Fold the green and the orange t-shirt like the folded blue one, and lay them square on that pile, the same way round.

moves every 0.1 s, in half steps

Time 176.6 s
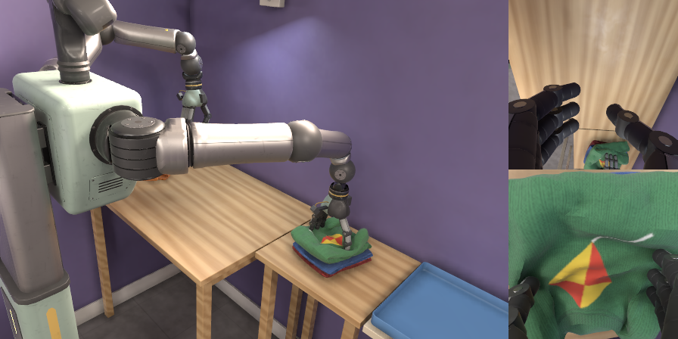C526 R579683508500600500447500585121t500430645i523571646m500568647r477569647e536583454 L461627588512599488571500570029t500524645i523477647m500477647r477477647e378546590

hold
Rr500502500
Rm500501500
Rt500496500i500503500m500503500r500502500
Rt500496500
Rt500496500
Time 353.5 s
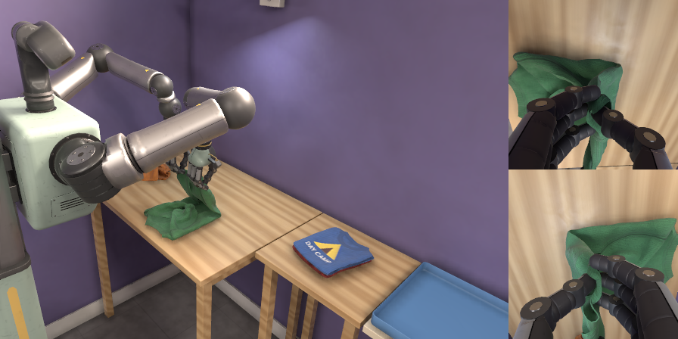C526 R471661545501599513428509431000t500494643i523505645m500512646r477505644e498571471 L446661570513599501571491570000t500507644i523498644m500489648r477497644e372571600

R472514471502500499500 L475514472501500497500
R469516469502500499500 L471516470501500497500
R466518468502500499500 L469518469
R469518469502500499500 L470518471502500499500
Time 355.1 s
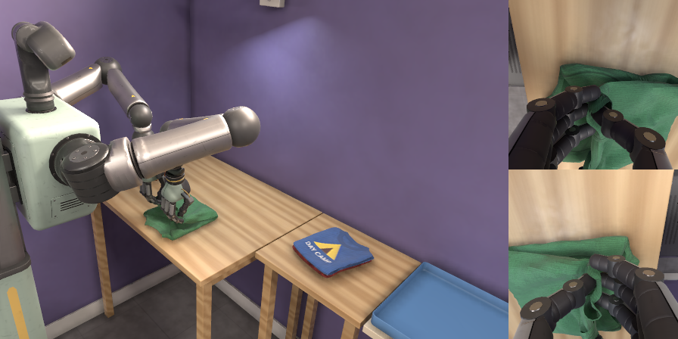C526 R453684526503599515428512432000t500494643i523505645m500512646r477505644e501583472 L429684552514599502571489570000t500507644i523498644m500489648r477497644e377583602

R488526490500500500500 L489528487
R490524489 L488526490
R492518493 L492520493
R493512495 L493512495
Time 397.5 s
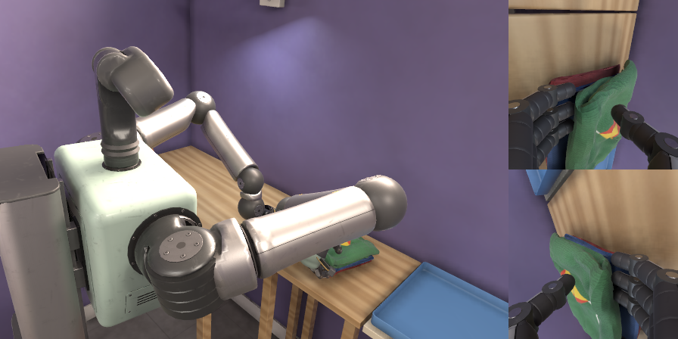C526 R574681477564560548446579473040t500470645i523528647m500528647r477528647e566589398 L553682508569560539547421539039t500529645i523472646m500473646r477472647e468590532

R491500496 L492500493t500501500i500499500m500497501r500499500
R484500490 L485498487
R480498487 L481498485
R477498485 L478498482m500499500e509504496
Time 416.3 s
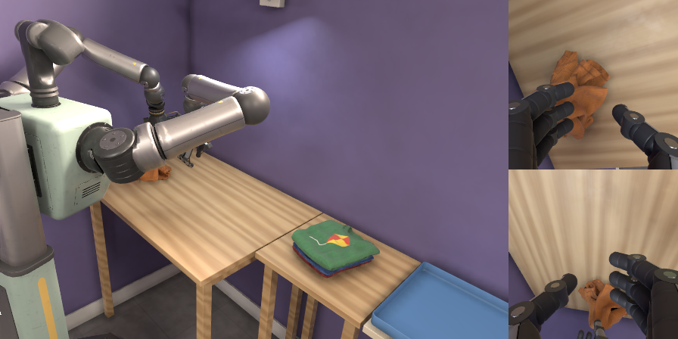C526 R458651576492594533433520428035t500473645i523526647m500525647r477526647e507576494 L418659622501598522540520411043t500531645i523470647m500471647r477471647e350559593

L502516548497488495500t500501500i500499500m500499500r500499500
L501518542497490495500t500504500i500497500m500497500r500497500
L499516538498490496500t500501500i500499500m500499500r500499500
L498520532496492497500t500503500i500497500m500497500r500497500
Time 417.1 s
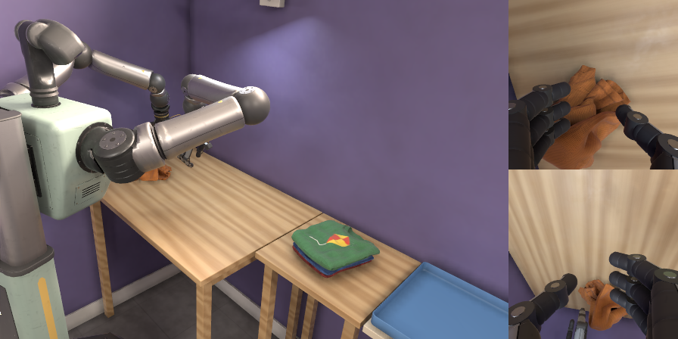C526 R458651576492594533433520428035t500473645i523526647m500525647r477526647e507576494 L419670638502599516553513416051t500535645i523467647m500467647r477467647e353570598

L499540525496494497500t500501500i500499500r500499500
L498540523496494497500t500502500i500498500m500498500r500498500
L497536521497494499500i500499500r500499500
L498532519497496499500t500502500i500498500m500498500r500498500
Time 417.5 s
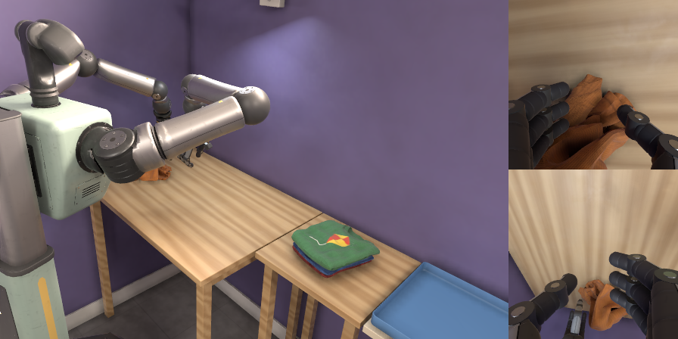C526 R458651576492594533433520428035t500473645i523526647m500525647r477526647e507576494 L419678644502599513557510418053t500536645i523465647m500465647r477465647e356577600

L500528513497496499500i500499500m500499500r500499500
L498520510t500502500i500498500m500498500r500498500
L498512505
hold
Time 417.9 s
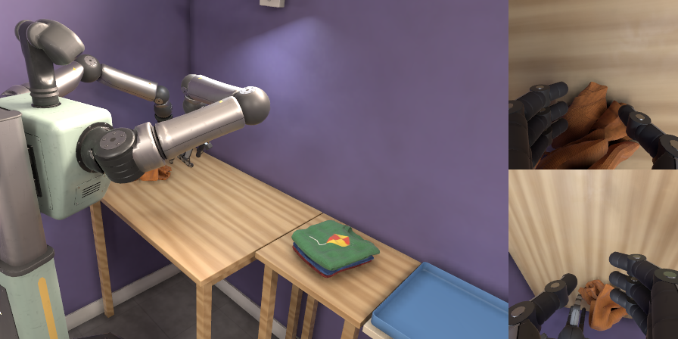C526 R458651576492594533433520428035t500473645i523526647m500525647r477526647e507576494 L420683647502599512559508419056t500538645i523464647m500464647r477464647e358582601

L497500499
hold
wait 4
L496498497
hold
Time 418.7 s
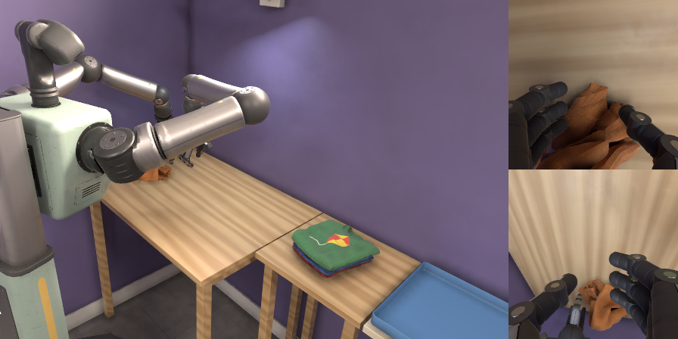C526 R458651576492594533433520428035t500473645i523526647m500525647r477526647e507576494 L420684647502599512558508419057t500538645i523464647m500463647r477464647e358582601

hold
hold
L497502499500498500500
L496510500499494498500
L496518500497492499500
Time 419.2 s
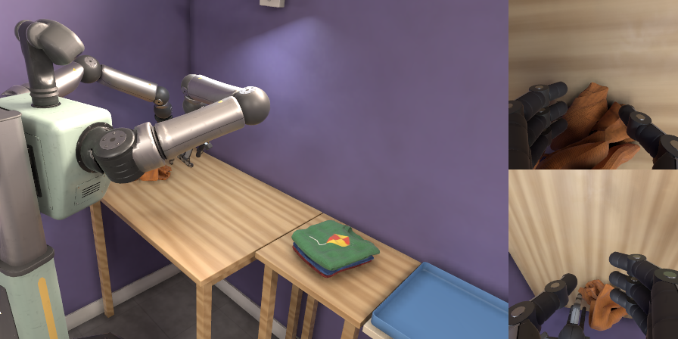C526 R458651576492594533433520428035t500473645i523526647m500525647r477526647e507576494 L419685647503599512560508420057t500538645i523464647m500463647r477464647e358582601

L496524500495490498500
L495530498495488498500
L493532499496486497500m500501500e502540508
L494530501496488497500e504542507
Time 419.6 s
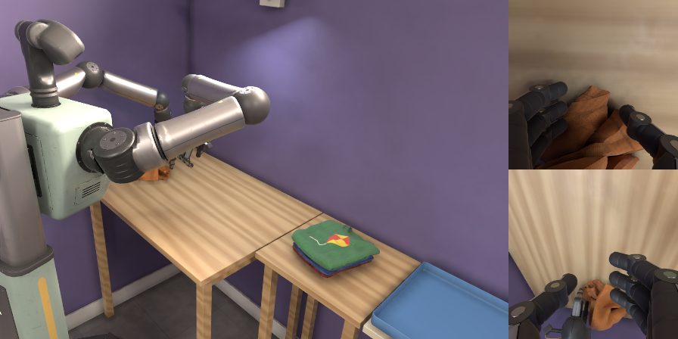C526 R458651576492594533433520428035t500473645i523526647m500525647r477526647e507576494 L419691647503600509567504426057t500538645i523464647m500463647r477464647e358588602

L494526501497490499500
L495520498497492499500
L496514497497494499500
Lr500501500
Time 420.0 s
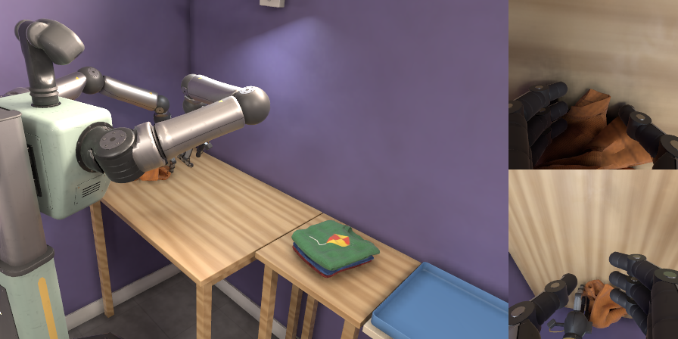C526 R458651576492594533433520428035t500473645i523526647m500525647r477526647e507576494 L418696647503600506572502430056t500538645i523464647m500464647r477463646e359593603

hold
hold
Lt500498500i500502500m500502500
L496504497i500501500m500501500
Lt500492498i500504499m500504499r500504500
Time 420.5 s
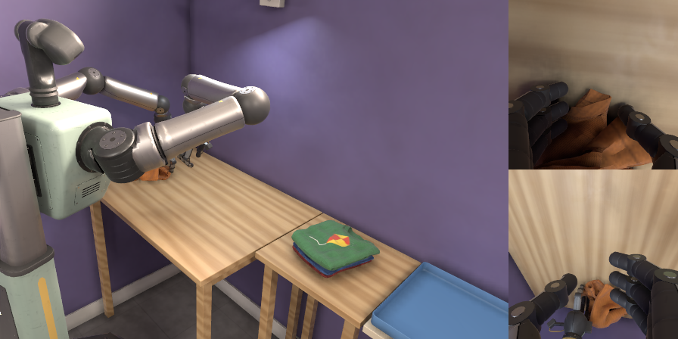C526 R458651576492594533433520428035t500473645i523526647m500525647r477526647e507576494 L418696647502600506572503430054t500537645i523464647m500465647r477464646e359593603

Lt500486497i500507499m500507499r500507500
Lt500485497i500508499m500508499r500509500
L498504496t500487497i500508499m500508499r500510499
Lt500490498i500508499m500507499r500510499
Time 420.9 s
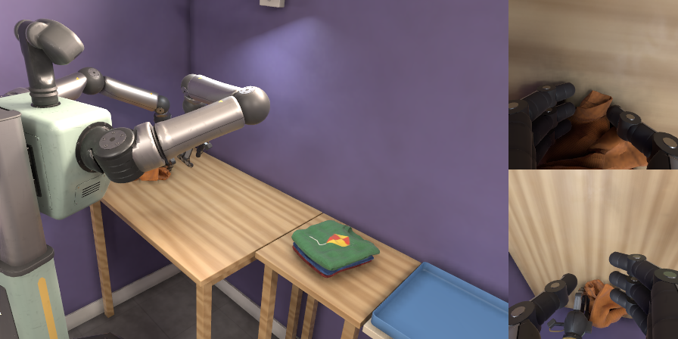C526 R458651576492594533433520428035t500473645i523526647m500525647r477526647e507576494 L418696647502600506572503430031t500522642i523473645m500473645r477470645e359593603

L498506496t500493499i500507500m500507500r500510500
Lt500495500r500508500
Lt500496500i500505500m500505500r500508500
Lt500496500i500505500m500505500r500507500
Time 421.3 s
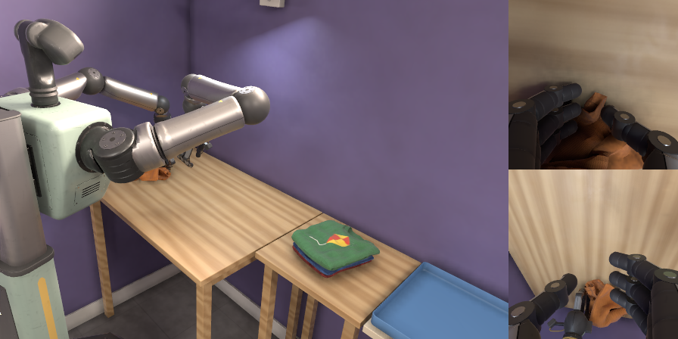C526 R458651576492594533433520428035t500473645i523526647m500525647r477526647e507576494 L418696647502600506572503430019t500517642i523479645m500480645r477476645e359593603

Lr500506500
Lt500497500i500503500m500503500r500506500
L498506496t500495499i500504499m500504499r500507500
hold
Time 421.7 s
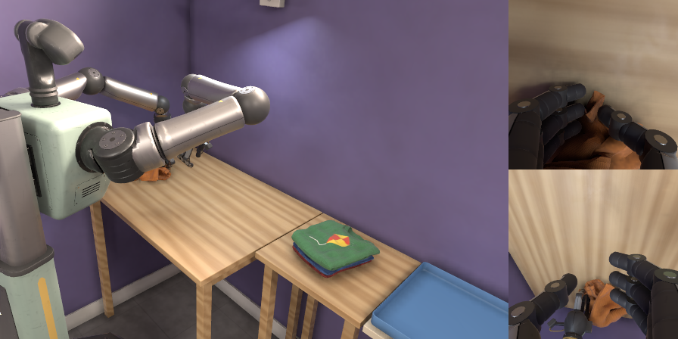C526 R458651576492594533433520428035t500473645i523526647m500525647r477526647e507576494 L418696648502600506572503430011t500513641i523484645m500484645r477481645e359593603

Lt500494499i500504499m500504499r500506500
Lt500495499i500504500m500504500r500506500
hold
Lt500496499i500503500m500504500r500505500
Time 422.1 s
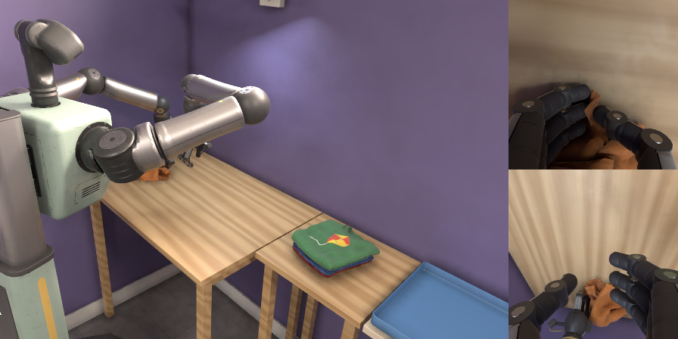C526 R458651576492594533433520428035t500473645i523526647m500525647r477526647e507576494 L418696648502600506572503430003t500508641i523488645m500488645r477486644e359593603

Lt500496499i500503499r500505500
Li500503499m500503499
Lt500496499m500504499r500504500
Li500502500
Lt500496499i500502500
Lr500503501
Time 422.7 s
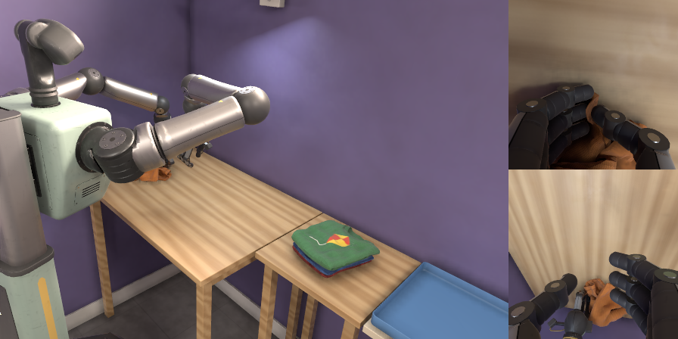C526 R458651576492594533433520428035t500473645i523526647m500525647r477526647e507576494 L418696648503600506572502430001t500507641i523492644m500488645r477490644e359593603

Lt500495499i500502500m500505499
Lt500495498
Li500502500m500506498r500503500
Lt500495498m500507498r500503500
Lr500503500
Lt500494498i500501500
Lr500503500
Li500501500m500507498
Li500501500m500508498
Lt500493497
Li500501500r500503500
Li500501500
Lm500509497
Li500501500
Lt500493497
hold
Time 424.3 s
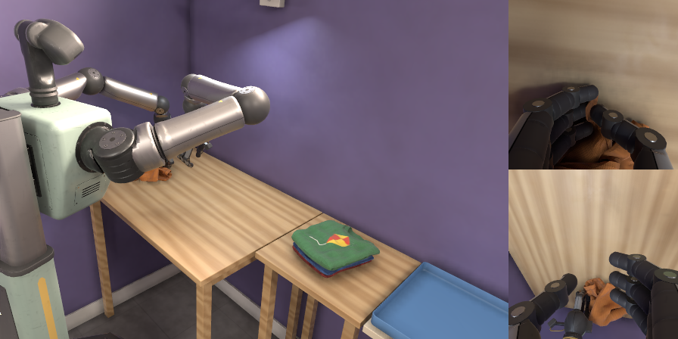C526 R458651576492594533433520428035t500473645i523526647m500525647r477526647e507576494 L418696647503600506572502430000t500506642i523496644m500488647r477494644e359593603

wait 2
R499498498t500499500m500501500r500501500 L499500494i500501500
R502498495 L499494494
R504498491i500501500 L500484496502498499500r500503500
R507498487503500501500 L500474496m500510497
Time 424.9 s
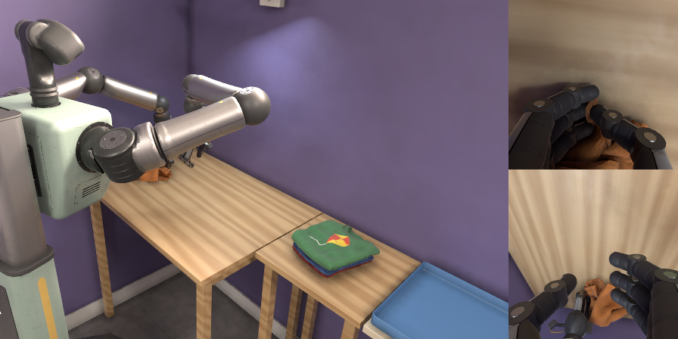C526 R459651576492594533433520428036t500472645i523526647m500526647r477526647e508576493 L418695647503600506572502431000t500505642i523497644m500488647r477494644e358592603

R510498484504500503500t500499500m500501500r500501500 L499464494504498498500t500492497
R511498481504500503500 L499458494
R514496479t500498500i500501500m500501500r500501500 L500454496501498497500
R518496478504500503500t500499500 L502452495501498497500t500492496i500501500m500511496r500502500
